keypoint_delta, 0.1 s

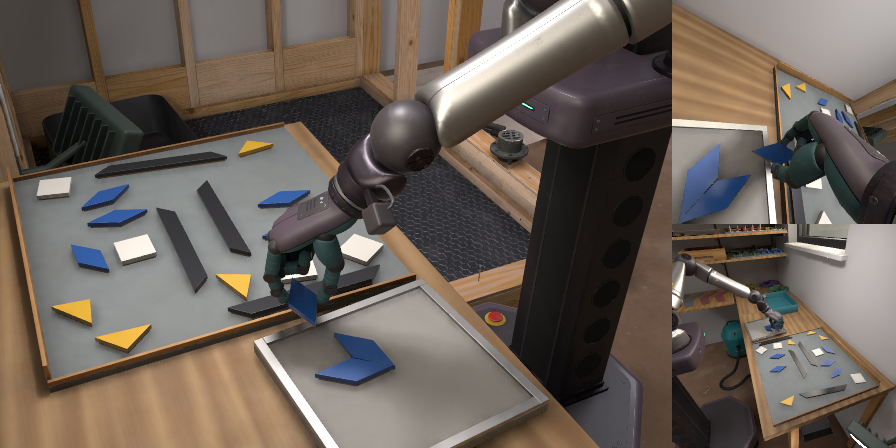R -41 580 698, 0 100 0, -100 0 5, 18, tips 15 24 124, 15 70 125, 7 44 67, -10 41 60, -22 40 55. Base. Camera 650, 0 57 83, 100 0 0

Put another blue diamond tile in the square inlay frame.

R565504484484499497515499502t500505499i501495499m500500500r500500500l500500500 B500500500
